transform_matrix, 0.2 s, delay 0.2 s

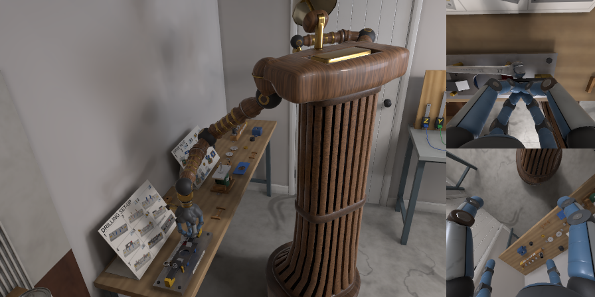R 498 -230 532, 0 0 -100, 71 71 -1, 195, tips 0 -110 179, 109 0 179, 0 109 179, -109 0 179. L 41 734 87, 0 0 -100, 100 -1 0, 3, tips 0 12 174, 11 0 174, 0 -11 174, -12 1 175. Base. Camera -1193 1049 1195, 82 -35 -46, -43 -90 -8
right matrix: -0.707 0.707 -0.003 0.498 0.707 0.707 -0.005 -0.230 -0.001 -0.006 -1.000 0.532; gripper: 0.195; thumb: 0.000 -0.110 0.179; index: 0.109 0.000 0.179; middle: 0.000 0.109 0.179; ring: -0.109 0.000 0.179
left matrix: 0.007 1.000 0.000 0.041 1.000 -0.007 0.002 0.734 0.003 0.000 -1.000 0.087; gripper: 0.003; thumb: 0.000 0.012 0.174; index: 0.011 0.000 0.174; middle: 0.000 -0.011 0.174; ring: -0.012 0.001 0.175
base: 0.000 0.000 0.000

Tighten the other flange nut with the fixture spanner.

right matrix: -0.707 0.707 -0.003 0.497 0.707 0.707 -0.004 -0.230 -0.001 -0.005 -1.000 0.532
left matrix: 0.787 0.617 0.003 0.041 0.617 -0.787 -0.003 0.731 0.000 0.004 -1.000 0.083; gripper: 0.000; thumb: 0.000 0.002 0.168; index: -0.007 0.000 0.162; middle: 0.000 0.007 0.162; ring: 0.007 0.000 0.162
